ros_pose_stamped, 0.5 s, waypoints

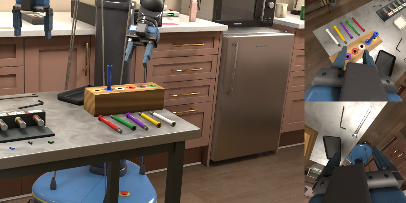R 562 -46 207, 0 0 -100, 0 -100 0, 94. L 526 289 150, 70 0 -72, 0 -100 0, 49. Camera 2024 706 489, -93 -22 -29, -25 97 6
right_pose: {position: {x: 0.5616, y: -0.0464, z: 0.2066}, orientation: {x: 1.000, y: 0.000, z: 0.000, w: 0.000}}
right_gripper: {position: 0.0940}
left_pose: {position: {x: 0.5256, y: 0.2891, z: 0.1498}, orientation: {x: 0.926, y: 0.000, z: 0.377, w: 0.001}}
left_gripper: {position: 0.0485}

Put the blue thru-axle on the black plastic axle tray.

right_pose: {position: {x: 0.5617, y: -0.0464, z: 0.2065}, orientation: {x: 1.000, y: 0.000, z: 0.000, w: 0.000}}
left_pose: {position: {x: 0.5515, y: 0.2290, z: 0.1301}, orientation: {x: 0.867, y: -0.002, z: 0.499, w: 0.001}}
